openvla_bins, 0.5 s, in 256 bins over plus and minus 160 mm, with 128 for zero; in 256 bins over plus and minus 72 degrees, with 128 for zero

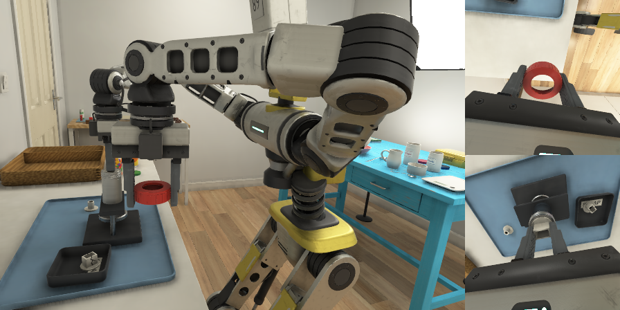R -318 24 777, -6 97 25, 34 25 -91, 26. L -130 70 484, -6 97 25, 98 1 20, 56. Base. Camera 431, 6 -97 -25

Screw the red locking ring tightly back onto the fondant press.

128 127 128 128 128 128 133 128 128 128 128 128 128 107 128 128 128
